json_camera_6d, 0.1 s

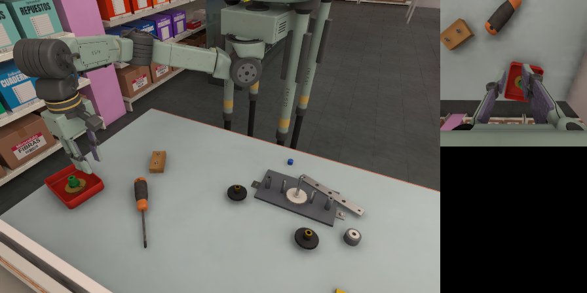R -315 31 621, 1 78 63, -45 56 -69, 31. Base. Camera 520, 0 -78 -63
{"arm": {"position": [-0.315, 0.031, 0.621], "rotation": [0.891, 0.276, -0.359, -0.453, 0.563, -0.691], "gripper": 0.031}, "base": [0.000, 0.000, 0.000]}

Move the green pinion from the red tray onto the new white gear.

{"arm": {"position": [-0.367, 0.041, 0.634], "rotation": [0.891, 0.282, -0.355, -0.454, 0.559, -0.694], "gripper": 0.031}, "base": [0.000, 0.000, 0.000]}
